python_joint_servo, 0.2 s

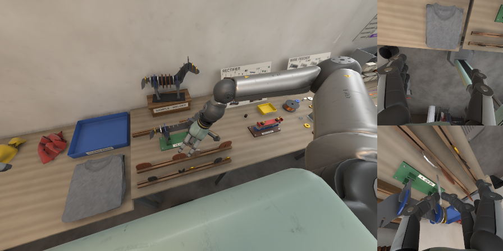R joints 92 50 -104 128 -60 -9 25, 427 -122 201, 11 31 -95, -76 63 12, 0, tips 0 -8 144, 23 78 145, 0 8 146, -23 81 144. L joints 14 135 -4 125 -72 43 -146, 340 445 460, 0 0 -100, 0 -100 0, 126, tips 0 76 145, 23 -74 147, 0 -74 147, -23 -74 147. Torso joints 885. Base. Head -16 53. Camera 125 -20 753, 57 -17 -80, -28 -96 0
right.servo_j([1.608, 0.878, -1.819, 2.237, -1.049, -0.150, 0.441])
right.gripper.move(0.000)
right.move_thumb(0.000, -0.008, 0.144)
right.move_index(0.023, 0.078, 0.145)
right.move_middle(0.000, 0.008, 0.146)
right.move_ring(-0.023, 0.081, 0.144)
left.servo_j([0.248, 2.358, -0.073, 2.174, -1.254, 0.742, -2.547])
left.gripper.move(0.126)
left.move_thumb(0.000, 0.076, 0.145)
left.move_index(0.023, -0.074, 0.147)
left.move_middle(0.000, -0.074, 0.147)
left.move_ring(-0.023, -0.074, 0.147)
torso.move(0.885)
base.move(0.000, 0.000, 0.000)
head.move(-0.281, 0.931)

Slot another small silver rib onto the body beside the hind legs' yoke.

right.servo_j([1.647, 0.776, -1.764, 2.208, -1.116, -0.187, 0.771])
right.move_thumb(0.000, 0.005, 0.138)
right.move_index(0.023, 0.077, 0.145)
right.move_middle(0.000, -0.013, 0.135)
left.servo_j([0.249, 2.357, -0.074, 2.175, -1.254, 0.742, -2.547])
head.move(-0.279, 0.930)
